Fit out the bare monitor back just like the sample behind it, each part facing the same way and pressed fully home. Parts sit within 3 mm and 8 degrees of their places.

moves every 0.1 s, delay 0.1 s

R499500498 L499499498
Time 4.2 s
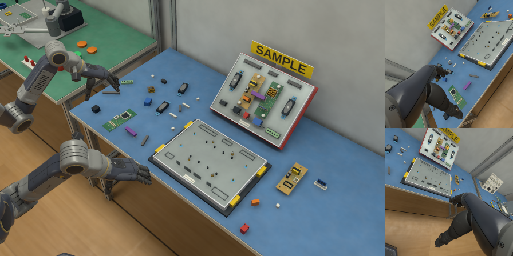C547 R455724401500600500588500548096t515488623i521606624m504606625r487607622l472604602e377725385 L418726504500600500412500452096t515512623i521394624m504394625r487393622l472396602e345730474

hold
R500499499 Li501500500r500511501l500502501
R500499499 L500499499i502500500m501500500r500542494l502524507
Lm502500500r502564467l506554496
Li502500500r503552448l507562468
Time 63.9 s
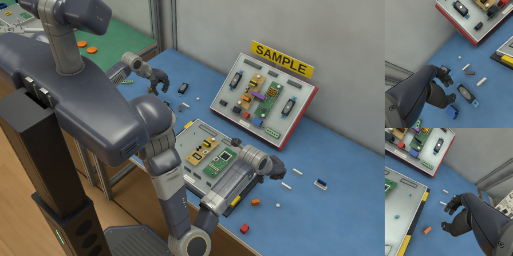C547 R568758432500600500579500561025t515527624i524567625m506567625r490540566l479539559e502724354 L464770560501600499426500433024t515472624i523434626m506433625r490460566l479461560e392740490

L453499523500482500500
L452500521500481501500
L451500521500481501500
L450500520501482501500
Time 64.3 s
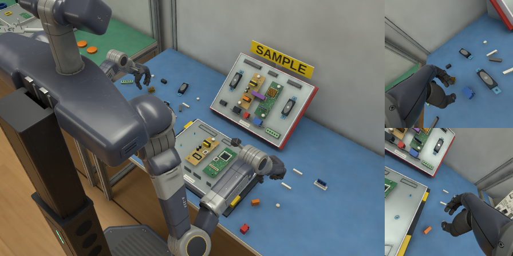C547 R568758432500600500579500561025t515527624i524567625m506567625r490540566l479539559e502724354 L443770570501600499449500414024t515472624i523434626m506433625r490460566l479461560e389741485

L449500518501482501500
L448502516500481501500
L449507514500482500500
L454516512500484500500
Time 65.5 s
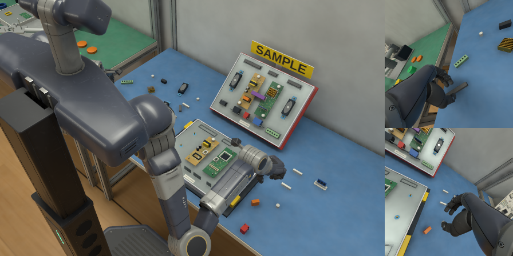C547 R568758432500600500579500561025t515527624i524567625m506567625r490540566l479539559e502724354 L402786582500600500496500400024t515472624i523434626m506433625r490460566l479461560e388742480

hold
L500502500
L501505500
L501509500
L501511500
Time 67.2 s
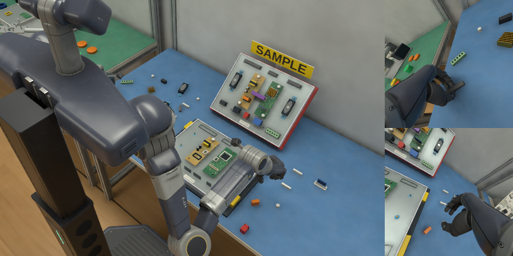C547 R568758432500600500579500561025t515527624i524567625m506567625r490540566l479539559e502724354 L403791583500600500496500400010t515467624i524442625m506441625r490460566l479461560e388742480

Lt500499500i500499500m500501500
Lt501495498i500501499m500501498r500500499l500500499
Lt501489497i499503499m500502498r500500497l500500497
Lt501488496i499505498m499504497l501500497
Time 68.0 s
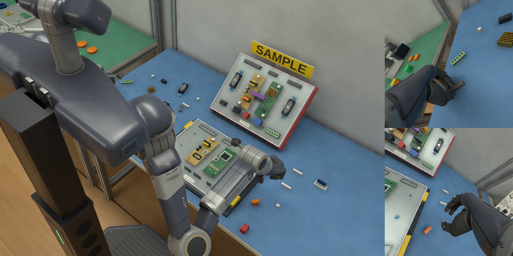C547 R568758432500600500579500561025t515527624i524567625m506567625r490540566l479539559e502724354 L403791583500600500496500400007t515465624i523442625m506442625r490460562l479460556e388742480

L500498500r500500497l500500498
L500493500
L500486500r500499497l500500498
L501473499
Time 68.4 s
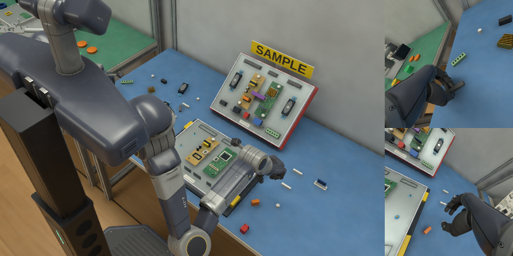C547 R568758432500600500579500561025t515527624i524567625m506567625r490540566l479539559e502724354 L403789583500600500496500400007t515465624i523443625m506443625r490460559l479460553e388742480

L505462498500501500500
L516460494500503500500t500490497r500499499l500499499
L529464490500504500500
L540476487500506500500
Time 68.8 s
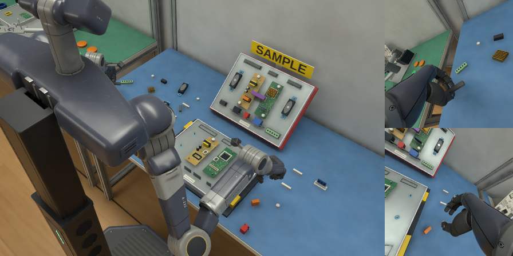C547 R568757432500600500579500561025t515527624i524567625m506567625r490540566l479539559e502724354 L408774581500600501494501400007t515465624i523443625m506443625r490459557l478459552e388742481

L547488484499507500500r499499499l500499499
L549496482499507500500e502500503
L549499482500508499500e502500503
L547500480500508499500e504500503
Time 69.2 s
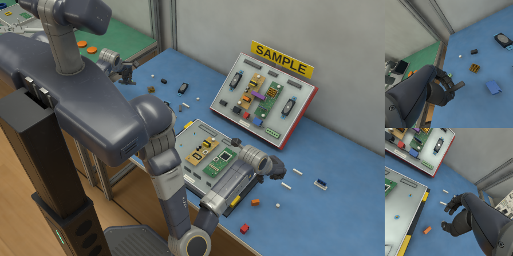C547 R568758432500600500579500561025t515527624i524567625m506567625r490540566l479539559e502724354 L429769575500600500483500401007t515465624i523443625m506443625r490458556l478458551e390741483

L547500478500507500500e505499505
L547499477500507500500
L547499477500508499500
L546500475500508499500
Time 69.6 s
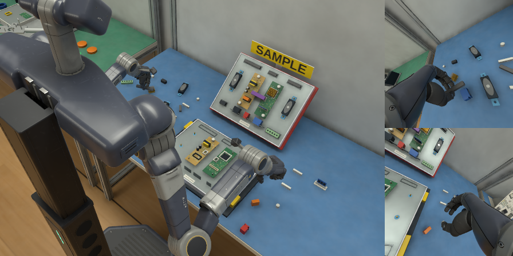C547 R568757432500600500579500561025t515527624i524567625m506567625r490540566l479539559e502724354 L451769566500600500472500404007t515465624i523443625m506443625r490458556l478458551e392741485

L545500474500508499500
L544500473500508500500
L543499472500507500500
L543499470500507499500
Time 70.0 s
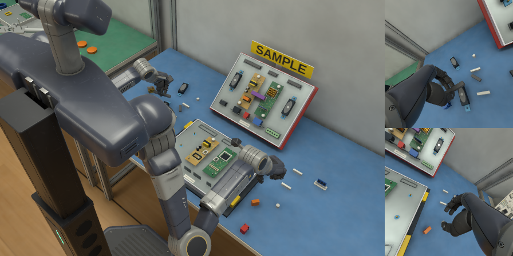C547 R568758432500600500579500561025t515527624i524567625m506567625r490540566l479539559e502724354 L472769554500600500460500408007t515465624i523443625m506443625r490458556l478458551e396740489

L542499469500508499500e515493516
L541500468500508500500
L540499468500508500500
L540499467500507499500
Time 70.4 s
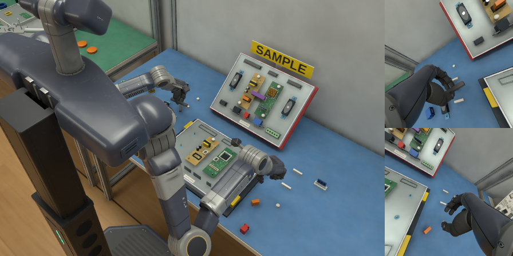C547 R568758432500600500579500561025t515527624i524567625m506567625r490540566l479539559e502724354 L491769541500600500450500413007t515465624i523443625m506443625r490458556l478458551e403737496

L539499465500507499500
L538501464500508499500
L536503464500508499500
L533508466499507500500e526490504
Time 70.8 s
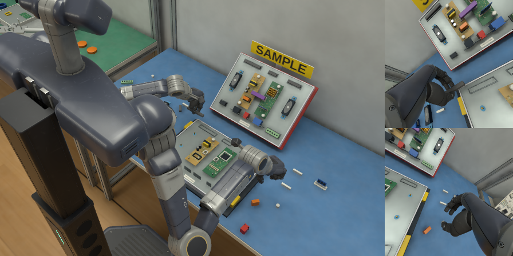C547 R568758432500600500579500561025t515527624i524567625m506567625r490540566l479539559e502724354 L509770526500600501440501420007t515465624i523443625m506443625r490458556l478458551e414734499

L528514470499506500500e523491502
L517519481
L506522491500501499500
L501518497500501499500
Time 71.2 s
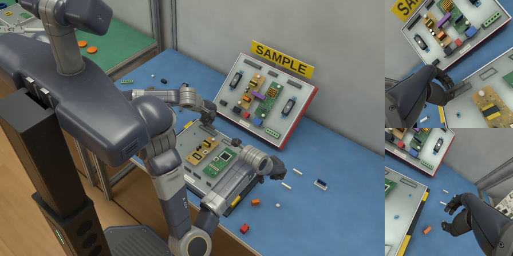C547 R569758431500600500579500561025t515527624i524567625m506567625r490540566l479539559e502724354 L520777515500600500435500424007t515465624i523443625m506443625r490458556l478458551e423731500

L499512499
hold
L498501500
hold
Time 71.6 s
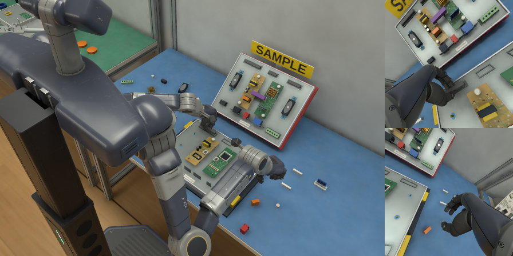C547 R568758432500600500579500561025t515527624i524567625m506567625r490540566l479539559e502724354 L520781515500600500434500425007t515465624i523443625m506443625r490458556l478458551e423731498

hold
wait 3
L499500500500499500500
L500501500
L500501500500499499500
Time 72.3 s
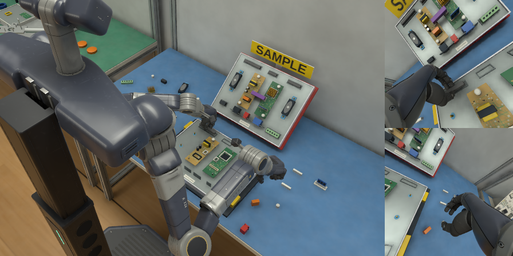C547 R568758432500600500579500561025t515527624i524567625m506567625r490540566l479539559e502724354 L520782515500600500435500424007t514465624i523443625m506443625r490458556l478458551e423731498

L499501500500499499500
L498501500500499499500
L499501500
L499503500500499500500
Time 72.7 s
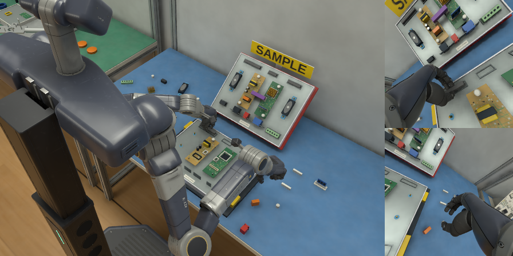C547 R568758432500600500579500561025t515527624i524567625m506567625r490540566l479539559e502724354 L521782515501600500436501423007t514465624i523443625m506443625r490458556l478458551e423732498

L499504500
L499505500
hold
L498503500t501490497m500503499r500499500
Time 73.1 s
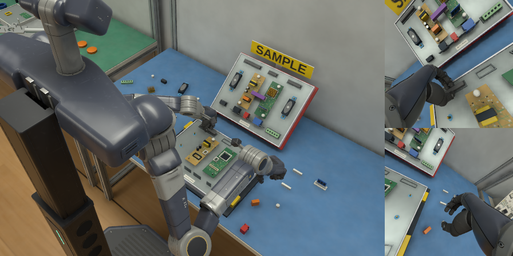C547 R568758431500600500579500561025t515527624i524567625m506567625r490540566l479539559e502724354 L521784515501600500437501423007t514466624i523443625m506443624r490458556l478458551e424731497

hold
hold
L498501500
L498499500t501493498i499504499m500502500
Lt500498500i500501500m500501500
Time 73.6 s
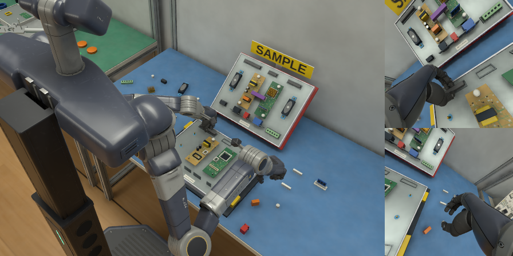C547 R568758432500600500579500561025t515527624i524567625m506567625r490540566l479539559e502724354 L521784515501600500437501423007t515466624i523443625m506443624r490457556l478458551e424731497

Lt500501500i500499500m500500499
Lt500502500i500498500m500498500
Lt500503500i500497500m500497500
Lm500497500
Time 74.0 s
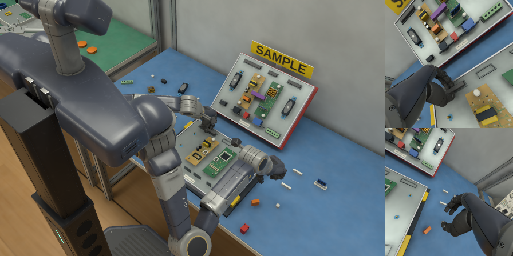C547 R568758432500600500579500561025t515527624i524567625m506567625r490540566l479539559e502724354 L521784515501600500437501423011t514468624i523441625m506442624r490457556l478458551e424732497

Lt500501500i500497500
Li500497500m500497501r500500503l500500503
Lr500501504l501502505
Lt501501500i500498500m500498501r500504505l501503506
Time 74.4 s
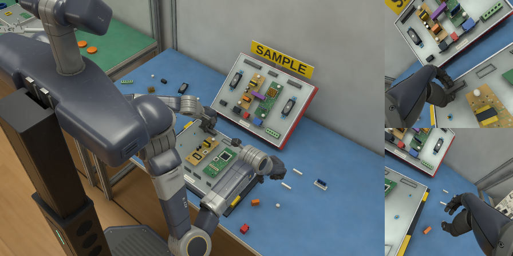C547 R568758432500600500579500561025t515527624i524567625m506567625r490540566l479539559e502724354 L521784515501600500437501423016t514469624i523438625m506438624r490457558l478458552e424732497

Lr500502505l500501503
Lm500499500r500500504l500500502
Lr500499503l500500502
L499498500r500500502
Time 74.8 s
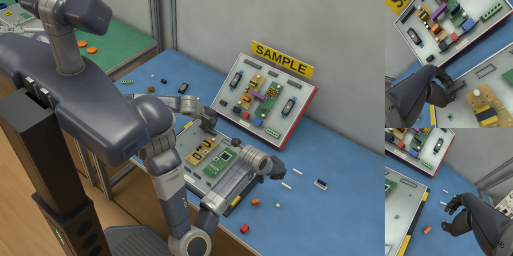C547 R568758432500600500579500561025t515527624i524567625m506567625r490540566l479539559e502724354 L521784515501600500437501423018t515470624i523437625m506437625r490459564l478460557e424732497

L499494500r500500502
L498487500t500503500i500497500m500497500l501500501
L496476503500502500500r500500501
L493468507500505500500
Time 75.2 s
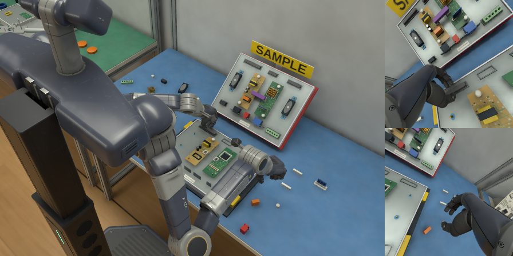C547 R568758432500600500579500561025t515527624i524567625m506567625r490540566l479539559e502724354 L521780515501600500436501423021t515471624i523435625m506435625r490459566l479460559e424731498

L486473517500510500500l500501501
L479483526500515500500e476502512
L476491530500517500500e473502512
L476497530500517500500
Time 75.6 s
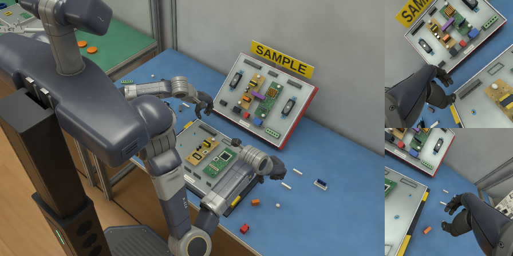C547 R568758431500600501579500561025t515527624i524567625m506567625r490540566l479539559e502724354 L514770524501600500424501435024t515473624i523434625m506434625r490460566l479461560e417732501

L477499529500517500500
L477499530500518500500
L476499530500518500500
L476501530500517501500
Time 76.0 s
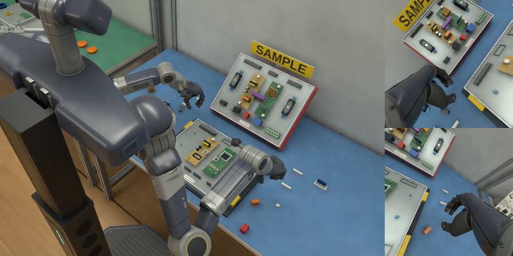C547 R568758432500600501579500561025t515527624i524567625m506567625r490540566l479539559e502724354 L504769537501600500409501458024t515473624i523434625m506434625r490460566l478461560e406732505

L476505530501517501500
L477509530501517500500
L479517527500516500500
L482524523500514500500
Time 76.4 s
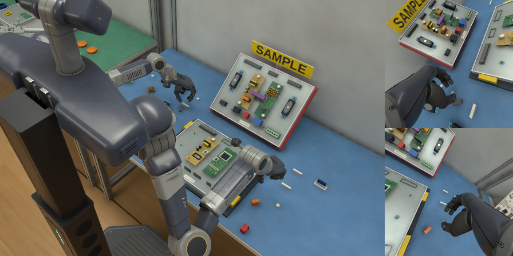C547 R568758432500600500579500561025t515527624i524567625m506567625r490540566l479539559e502724354 L494773550500600500402501483024t515473624i523434625m506434625r490460566l478461560e400730510

L487526515500509500500e500494507
L493524508500505500500
L496517502
L498510500
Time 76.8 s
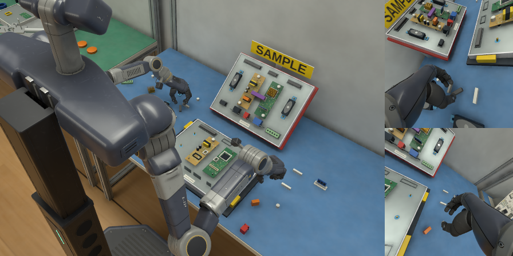C547 R568758432500600500579500561025t515527624i524567625m506567625r490540566l479539559e502724354 L489784556500600500400500495024t515473624i523434625m506434625r490460566l478461560e400727513

L499504499
L500501499
hold
hold
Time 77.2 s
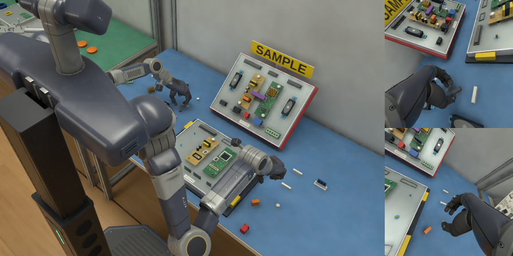C547 R568758432500600500579500561025t515527624i524567625m506567625r490540566l479539559e502724354 L489786556500600500400500495024t515473624i523434625m506434625r490460566l478461560e401728512

L499502499
L499505499
L499508499500501500500
L499510499
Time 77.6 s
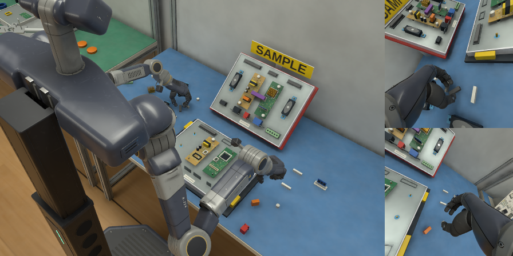C547 R568758432500600500579500561025t515527624i524567625m506567625r490540566l479539559e502724354 L489788556500600500400500495024t515473624i523434625m506434625r490460566l478461560e401728512

L499509500
L499507500
hold
hold
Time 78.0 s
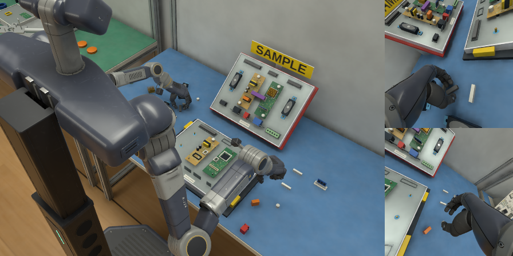C547 R568758432500600500579500561025t515527624i524567625m506567625r490540566l479539559e502724354 L489791556500600500400500496024t515473624i523434625m506435625r490460566l478461560e402728512

Lt500497500i500503500m500503501
Lt500496500i500504500
Lm500504500
Lt500496500i500504500m500505500
Li500504500m500505500
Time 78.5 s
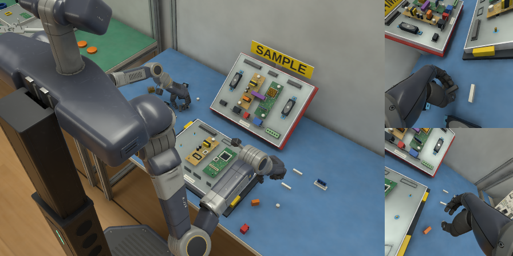C547 R568758432500600500579500561025t515527624i524567625m506567625r490540566l479539559e502724354 L489791556500600500400500496017t515470624i523437625m506437625r490460566l478461560e402728512

L499499499t500497500i500504500m500505500
Lt500497500i500504500m500505500
Lt500499500i500505500m500505500
Lt500501500i500505500m500500499
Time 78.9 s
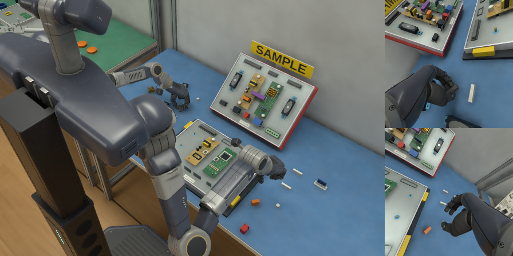C547 R568758432500600500579500561025t515527624i524567625m506567625r490540566l479539559e502724354 L489791556500600500400500496010t515467624i523441625m506443626r490460566l478461560e402728511

Lt500496499i500501499m500502498l500500499
Lt501490497i500501499m500503498r500500498l501499498
Lt501486496i499502498m500505498r500500497l501500497
Li499504499l501499497
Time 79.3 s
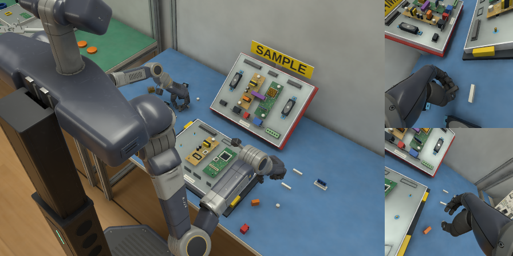C547 R568758432500600500579500561025t515527624i524567625m506567625r490540566l479539559e502724354 L489791556500600500400500496009t515467624i524443625m506444625r490460566l478461559e402728511

Lt501490497i499505498m500506497r500500497
Lr500500497l501500497
Ll500500498
Lt500490497r500500497l500500498
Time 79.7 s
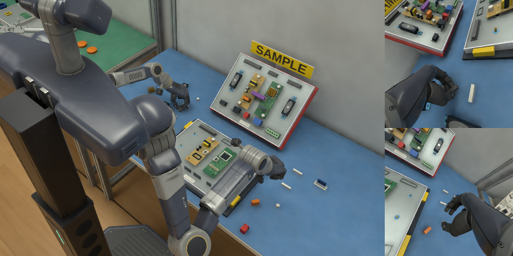C547 R568758432500600500579500561025t515527624i524567625m506567625r490540566l479539559e502724354 L489791556500600500400500496007t516466624i524442625m507444625r490460562l479460556e402728511

Ll500500498
L499493500
L499485499r500499497l500499498
L500473498
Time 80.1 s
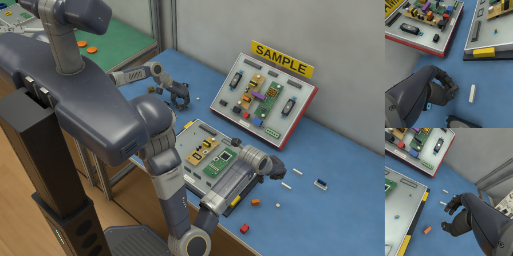C547 R568758432500600500579500561025t515527624i524567625m506567625r490540566l479539559e502724354 L489789556500600500400500496007t516466624i524443625m507444625r490460559l479460553e402728512

L502463496500498500500
L510459487500495500500
L519463477500492500500r500499499l500499499e502499502
L526476468500489500500e508501498
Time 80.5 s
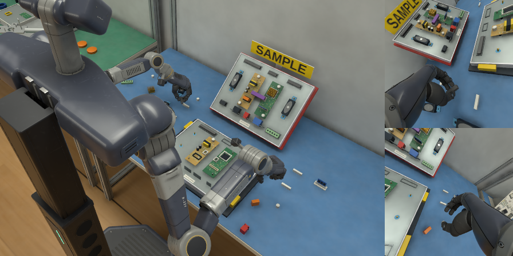C547 R568757432500600500579500561025t515527624i524567625m506567625r490540566l479539559e502724354 L492774552500600500400500490007t516466624i524443625m507444625r490459557l478459552e400728512

L531488462500486500500e515503494
L534495460500485500500t501490497r499499499
L534498460500485500500
L533499460500485500500
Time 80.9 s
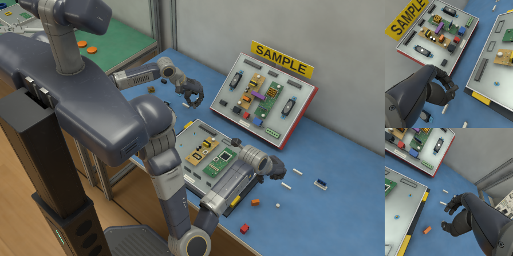C547 R568758432500600500579500561025t515527624i524567625m506567625r490540566l479539559e502724354 L507769536500600500405500470007t516466624i524443625m507444625r490458556l478458551e406729510

L533500460500485499500
L533500460500485499500
L533499460500485500500
L533500460500485500500
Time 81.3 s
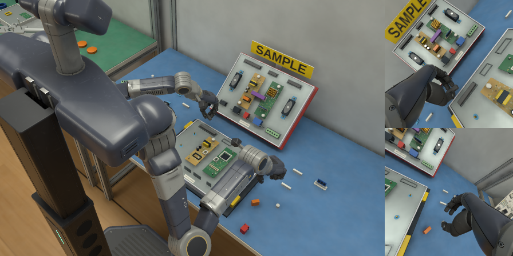C547 R568758432500600500579500561025t515527624i524567625m506567625r490540566l479539559e502724354 L523769518500600500414500449007t516466624i524443625m507444625r490457556l478458551e419729506

L532502461500485499500e541485486
L529508464500486499500
L525514469500488499500
L515520480499492499500
